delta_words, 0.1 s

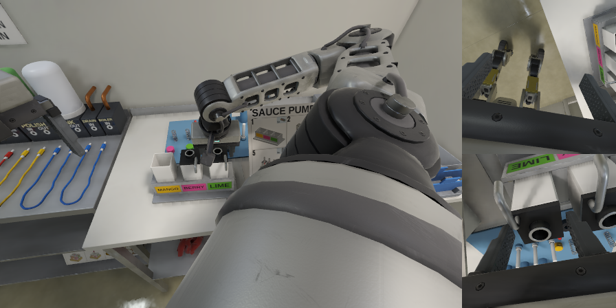R -38 387 380, -2 96 29, -100 0 -8, 65. L -272 207 162, 0 100 0, 49 0 87, 110. Base. Head -61 46. Camera 541, 0 72 70, 100 0 0

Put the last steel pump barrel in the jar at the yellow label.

R up 26 away 1 cw 1 tipleft 1 L right 0
